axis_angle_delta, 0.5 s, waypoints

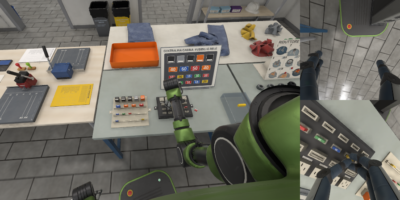R 504 -318 855, -12 19 -97, -43 87 23, 0, tips 0 -5 143, 12 7 146, -12 -1 143. L 129 253 720, 4 2 -100, -99 11 -4, 126, tips 0 75 145, 12 -74 147, -12 -74 147. Base. Head -21 56. Camera 98 -25 1655, 52 -20 -83, -35 -94 0

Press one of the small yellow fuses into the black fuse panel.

right position: 0.2 0.0 -0.3; gripper: 0.0; thumb: 0.0 2.1 -1.2; index: 0.0 -2.5 -1.4; middle: 0.0 -1.3 -0.7
left position: 0.0 0.0 0.0
head: -0.1 0.0
